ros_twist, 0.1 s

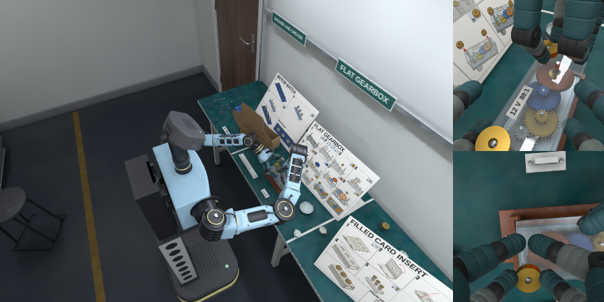R 531 -65 98, -14 1 -99, 6 100 0, 1, tips 19 -10 128, 19 8 126, -19 17 131, -19 -17 131. L 535 18 89, 38 -76 -53, -90 -44 -1, 75, tips 19 45 131, 19 -46 131, -19 -41 132, -19 39 132. Base. Camera -24 -658 1259, 24 60 -76, 91 -42 -4

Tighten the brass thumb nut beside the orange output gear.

right_twist: {linear: {x: 0.000, y: -0.032, z: 0.000}, angular: {x: 0.04, y: -0.02, z: 1.79}}
right_gripper: {position: 0.027}
right_thumb: {thumb_x: 0.000, thumb_y: -0.016, thumb_z: -0.004}
right_index: {index_x: 0.000, index_y: 0.021, index_z: -0.002}
right_middle: {middle_x: 0.000, middle_y: 0.021, middle_z: 0.000}
right_ring: {ring_x: 0.000, ring_y: -0.022, ring_z: 0.000}
left_twist: {linear: {x: 0.000, y: 0.000, z: 0.000}, angular: {x: 0.00, y: 0.00, z: 0.00}}
left_gripper: {position: 0.075}
left_thumb: {thumb_x: 0.000, thumb_y: 0.000, thumb_z: 0.000}
left_index: {index_x: 0.000, index_y: 0.000, index_z: 0.000}
left_middle: {middle_x: 0.000, middle_y: 0.000, middle_z: 0.000}
left_ring: {ring_x: 0.000, ring_y: 0.000, ring_z: 0.000}
cmd_vel: {linear: {x: 0.000, y: 0.000}, angular: {z: 0.00}}
